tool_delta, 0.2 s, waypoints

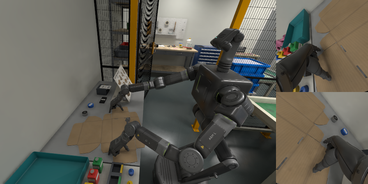R -160 707 881, 12 99 2, -98 12 -19, 72, tips 15 -12 123, 15 106 124, 6 43 75, -10 40 66, -22 39 60. L -84 707 482, 12 99 2, 98 -12 18, 72, tips 15 12 123, 14 -106 124, 6 -43 75, -10 -41 66, -22 -39 60. Base. Camera 1523, 3 49 87, 100 -5 0

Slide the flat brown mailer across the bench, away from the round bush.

R499492503502500500499t500500500i501500500m500500500r500500500l500500500 L499508503497500500499t500500500i501500500m500500500r500500500l500500500
